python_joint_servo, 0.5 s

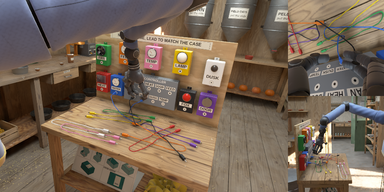R joints 110 27 -120 101 -65 -1 87, 846 -138 130, 25 -5 -97, 26 97 2, 35, tips 0 -29 158, 15 28 160, -15 28 160. Torso joints 720. Base. Camera -7 -684 542, 80 48 -37, 54 -84 8
arm.servo_j([1.928, 0.475, -2.102, 1.765, -1.131, -0.018, 1.523])
arm.gripper.move(0.035)
arm.move_thumb(0.000, -0.029, 0.158)
arm.move_index(0.015, 0.028, 0.160)
arm.move_middle(-0.015, 0.028, 0.160)
torso.move(0.720)
base.move(0.000, 0.000, 0.000)

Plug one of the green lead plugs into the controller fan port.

arm.servo_j([1.843, 0.494, -2.124, 1.719, -1.245, -0.077, 2.067])
arm.move_thumb(0.000, -0.030, 0.159)
